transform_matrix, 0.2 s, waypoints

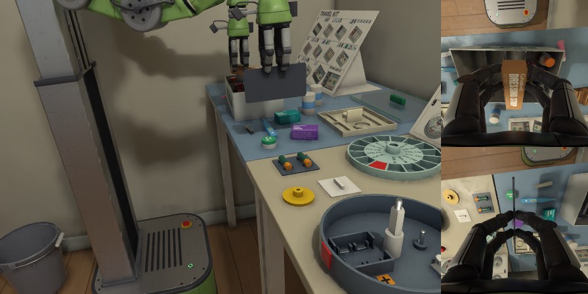R 434 -338 996, 0 0 -100, 8 100 0, 0, tips 18 -7 146, 18 7 146, -18 7 146, -18 -7 146. L 418 4 945, -6 1 -100, 8 100 1, 35, tips 19 25 146, 18 -26 146, -18 -26 146, -18 26 146. Base. Camera 207 -1065 1147, 10 91 -41, 98 -16 -11
right matrix: -0.997 0.076 -0.003 0.434 0.076 0.997 0.003 -0.338 0.004 0.002 -1.000 0.996; gripper: 0.000; thumb: 0.018 -0.007 0.146; index: 0.018 0.007 0.146; middle: -0.018 0.007 0.146; ring: -0.018 -0.007 0.146
left matrix: -0.995 0.082 -0.058 0.418 0.081 0.997 0.010 0.004 0.059 0.006 -0.998 0.945; gripper: 0.035; thumb: 0.019 0.025 0.146; index: 0.018 -0.026 0.146; middle: -0.018 -0.026 0.146; ring: -0.018 0.026 0.146
base: 0.000 0.000 0.000

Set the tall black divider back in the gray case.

right matrix: -0.997 0.076 -0.004 0.434 0.076 0.997 0.002 -0.338 0.004 0.002 -1.000 0.996; thumb: 0.018 0.008 0.139; index: 0.018 -0.013 0.136; middle: -0.018 -0.012 0.136; ring: -0.018 0.011 0.136
left matrix: -0.995 0.082 -0.056 0.418 0.081 0.997 0.010 0.005 0.057 0.005 -0.998 0.920; gripper: 0.020; thumb: 0.019 0.009 0.141; index: 0.018 -0.003 0.139; middle: -0.018 -0.004 0.139; ring: -0.018 0.003 0.139
